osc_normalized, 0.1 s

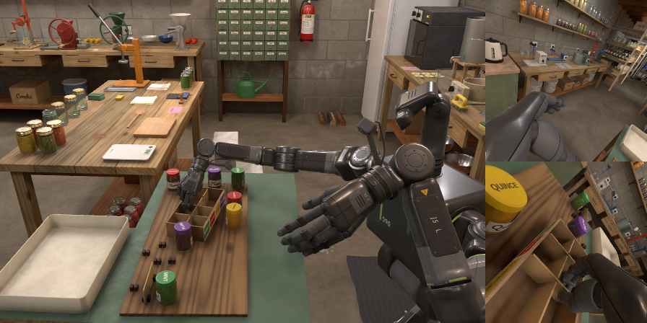R 541 -552 62, 24 -14 -96, 53 85 1, 0, tips 15 39 125, 23 55 125, 7 54 126, -10 43 56, -22 42 51. L 482 171 446, 57 -57 -59, -73 -68 -5, 96, tips 15 12 123, 21 -106 124, 4 -106 125, -13 -107 122, -28 -104 102. Base. Camera 789 739 871, -30 -85 -43, -94 33 0

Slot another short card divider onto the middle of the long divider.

[0.000, 0.000, 0.000, 0.000, 0.000, 0.000, 0.94, -0.001, -0.013, 0.002, -0.004, 0.011, 0.003, 0.004, 0.012, 0.002, 0.000, 0.000, 0.000, 0.000, 0.000, 0.000, 0.000, 0.000, 0.000, 0.000, 0.000, 0.000, -1.00, 0.000, 0.000, 0.000, 0.000, 0.000, 0.000, 0.000, 0.000, 0.000, 0.000, 0.000, 0.000, 0.000, 0.000, 0.000, 0.000, 0.000, 0.000]
